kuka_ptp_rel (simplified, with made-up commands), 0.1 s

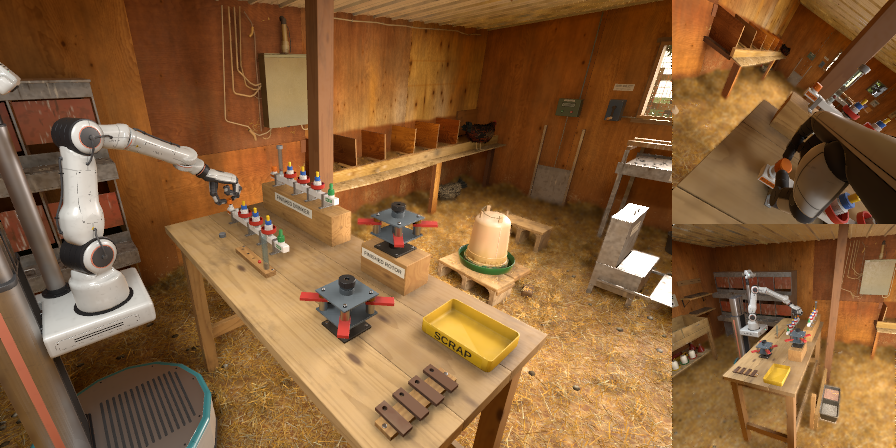R joints -30 5 112 -54 34 55, 621 257 949, 15 1 -99, 99 2 15, 8, tips 25 46 154, 25 87 156, 9 64 89, -15 61 80, -31 59 72. Torso joints 402. Base. Camera 76 -1236 1522, 56 72 -41, 79 -61 0

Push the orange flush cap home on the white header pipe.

PTP_REL {A1 -0.03, A2 0.20, A3 0.16, A4 -0.43, A5 -0.26, A6 0.66}
GRIP(0.0)
